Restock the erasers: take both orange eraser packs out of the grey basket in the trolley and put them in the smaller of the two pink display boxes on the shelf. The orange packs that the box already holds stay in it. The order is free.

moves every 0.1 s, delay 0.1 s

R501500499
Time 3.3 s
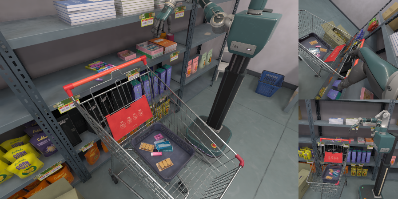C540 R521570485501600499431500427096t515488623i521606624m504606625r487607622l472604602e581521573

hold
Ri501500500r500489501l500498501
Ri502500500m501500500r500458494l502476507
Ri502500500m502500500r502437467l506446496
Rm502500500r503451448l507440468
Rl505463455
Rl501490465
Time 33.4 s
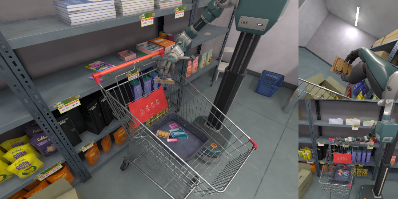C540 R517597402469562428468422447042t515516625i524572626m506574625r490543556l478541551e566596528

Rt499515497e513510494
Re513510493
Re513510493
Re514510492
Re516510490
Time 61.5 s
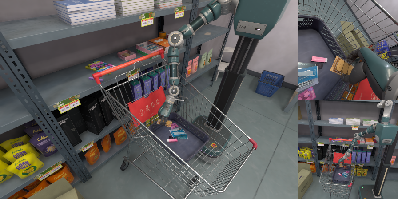C540 R525695418489599500453495412042t515516624i524572626m506574625r490543556l478541551e543583493

R506496498497504500500e505509512
R505495499497505500500e506510514
R505494499496505499500e507511515
R505494499496505499500e509512516
R504493498495505499500e510513517
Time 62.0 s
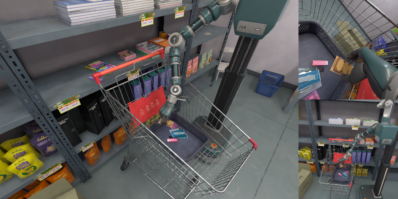C540 R528693417491599494445490417042t515516624i524572626m506574625r490543556l478541551e546588500

R503491499495505499500e511513518
R502489499495505500500e512513519
R502487499494505500500e513513519
R501485499493505499500e514513520
R498481499492504499500e515512522
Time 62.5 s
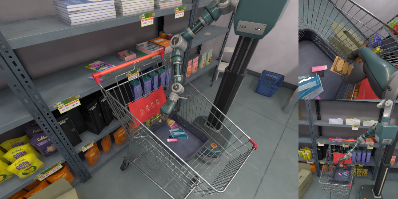C540 R529688416491599486438484424042t515516624i524572626m506574625r490543556l478541551e553595510

R496476499491504499500e515511523
R493471499490502500500e515509523
R490467500490501500500e514507523
R487463501490499499500e513505523
R485460502490497499500e511503521
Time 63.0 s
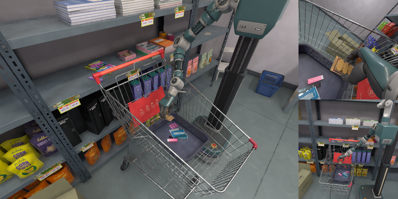C540 R525674416492595470434473430042t515516624i524572626m506573625r490543556l478541551e560599523

R484460503491496500500e507500518
R485463503492496500500e503497514
R487466503493496499500e498494512
R488469503494496499500e494492511
R489469504495495500500e491489510
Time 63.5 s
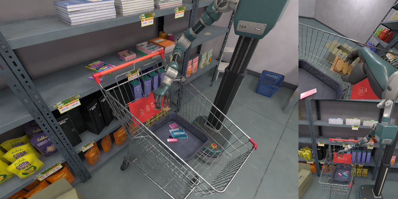C540 R516654417496590456438464431042t515516624i524572626m506573625r490543556l478541551e561597530

R490470505495495500500e489487510
R490471505495496499500e488485510
R491473505496496499500e487484509
R492473504496496499500e487484508
R493474504496496499500e489485508
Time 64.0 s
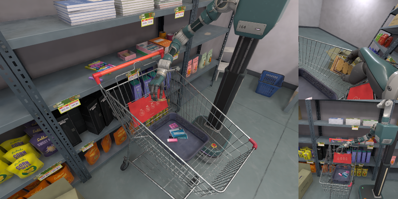C540 R510640419501586449443459429042t515516624i524572626m506573625r490543556l478541551e556591535

R493475505496497499500e492487507
R494475505497497499500e494490506
R494474506497497499500e497494506
R493470506496496499500e500498505
R492465508496495499500e502499504
